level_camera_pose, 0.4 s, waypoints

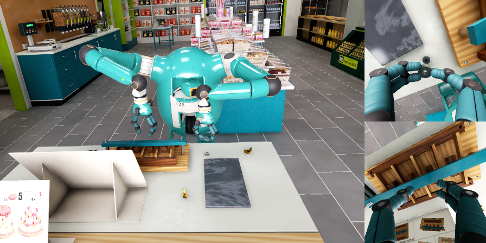R -204 544 1139, 0 100 2, 92 1 -40, 45, tips 0 -32 146, 12 31 147, -12 31 147. L 79 606 1148, 2 100 0, -83 1 55, 16, tips 0 19 129, 12 -15 130, -12 -15 130. Base. Camera 696, -2 40 91, 100 5 0
R449636535500600502592501460045t500500500i500500500m500500500 L520651537502600500417501555016t500500500i500500500m500500500 B500500500

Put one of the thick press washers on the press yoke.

R449633535500600501585500447046t500499500 L497642534501600499417501555002t500495498i500505498m500503498
